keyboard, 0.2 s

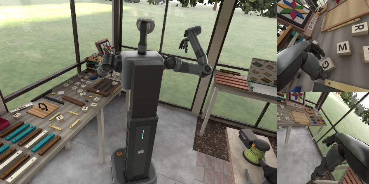R 454 447 1586, 0 100 0, -23 0 97, 96, tips 17 -13 122, 29 106 123, 6 107 125, -18 107 121. L -247 856 1816, -1 100 0, 22 0 -98, 51, tips 17 -13 124, 27 -80 124, 6 -81 124, -13 -41 67. Base. Camera 1744, 4 51 86, 100 -8 0

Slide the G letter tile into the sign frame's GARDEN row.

L> f12 x9 thumb 0 -2 0 index 0 2 0 middle 0 2 0
